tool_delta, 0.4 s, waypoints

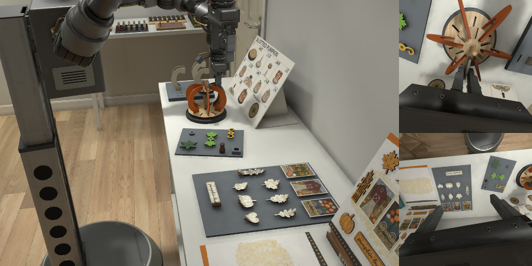R 55 341 1092, 0 100 0, -29 0 96, 110. L 63 658 1598, 0 100 0, -14 0 99, 10. Base. Camera 783, -1 48 88, 100 2 0

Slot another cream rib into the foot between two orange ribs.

R500500500 L499500500500500500507 B500500500
